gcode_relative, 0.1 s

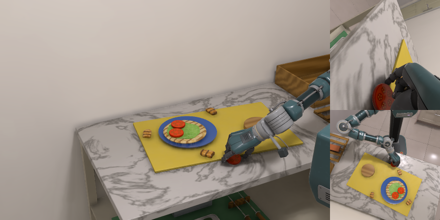R 465 -80 13, 42 -22 -88, 48 88 1, 45, tips 13 6 124, 15 88 126, 6 44 74, -10 40 66, -21 39 60. Base. Camera -252 973 920, 62 -61 -49, -71 -70 -1

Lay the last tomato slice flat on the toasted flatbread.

G91 G1 X-0.5 Y1.0 Z1.1 A0.0 B0.0 C0.0 S45.2
